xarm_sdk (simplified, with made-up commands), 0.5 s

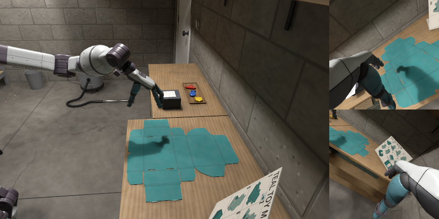R 491 -490 1125, 0 0 -100, 100 0 0, 119, tips 21 -14 152, 30 130 154, 6 130 155. L 854 154 1035, -5 0 -100, -100 2 5, 119, tips 22 14 152, 30 -130 154, 6 -130 154. Base. Camera 858 -793 1568, 8 85 -51, 100 -9 1
right.set_servo_cartesian([491.5, -489.6, 1124.7, -180.0, 0.0, 90.0])
right.set_gripper_position(850)
right.move_thumb(21.3, -13.6, 151.9)
right.move_index(29.9, 129.6, 153.6)
right.move_middle(5.7, 130.3, 154.5)
left.set_servo_cartesian([854.0, 153.5, 1034.7, 177.4, 0.1, -91.1])
left.set_gripper_position(850)
left.move_thumb(21.5, 13.6, 151.9)
left.move_index(29.9, -129.7, 153.6)
left.move_middle(5.8, -130.2, 154.5)
base.move(0.0, 0.0, 0.0)

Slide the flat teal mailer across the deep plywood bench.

right.set_servo_cartesian([491.2, -489.5, 1124.3, -180.0, -0.1, 90.0])
right.move_index(30.0, 129.5, 153.6)
right.move_middle(5.7, 130.2, 154.5)
left.set_servo_cartesian([924.8, 224.6, 1016.1, 179.7, 0.2, -89.9])
base.move(0.1, 0.2, 0.0)
